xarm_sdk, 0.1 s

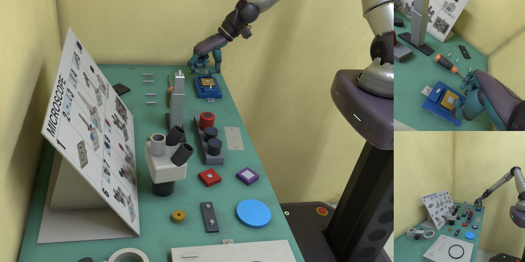R 469 -286 51, 2 9 -100, 100 2 2, 15, tips 17 26 107, 17 70 108, 6 43 74, -10 40 66, -21 39 59. Base. Camera 727 803 637, -19 -79 -59, -98 16 10
arm.set_servo_cartesian([468.9, -285.6, 50.7, 178.9, -4.9, 91.5])
arm.set_gripper_position(136)
arm.move_thumb(16.8, 26.2, 106.9)
arm.move_index(16.9, 69.8, 107.8)
arm.move_middle(6.0, 43.4, 74.3)
arm.move_ring(-10.0, 39.7, 66.1)
arm.move_little(-21.2, 39.2, 59.1)
base.move(0.0, 0.0, 0.0)

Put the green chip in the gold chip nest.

arm.set_servo_cartesian([515.4, -313.8, 66.9, 178.9, 1.8, 95.0])
arm.set_gripper_position(116)
arm.move_thumb(16.8, 26.2, 105.9)
arm.move_index(16.9, 65.8, 107.8)
arm.move_middle(6.0, 43.4, 74.8)
arm.move_ring(-10.0, 39.5, 66.1)
arm.move_little(-20.9, 39.5, 59.2)
base.move(-0.2, 0.0, 0.0)
